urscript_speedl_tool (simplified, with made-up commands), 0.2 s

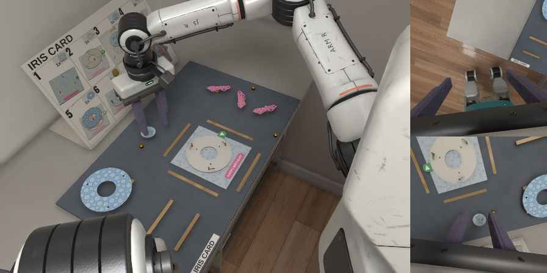R -141 647 573, 1 100 -1, -81 0 -59, 44. L -65 448 60, 0 100 0, 1 0 100, 128. Base. Camera 718, -2 77 63, 100 2 0

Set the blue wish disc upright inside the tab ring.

right: speedl(in_tool([-0.101, 0.038, 0.052, 0.00, 0.00, 0.32]), a=5)
right: rq_move(168)
left: speedl(in_tool([0.000, 0.000, 0.000, 0.00, 0.00, 0.00]), a=5)
left: rq_move(0)
set_base([0.000, 0.000, 0.00])
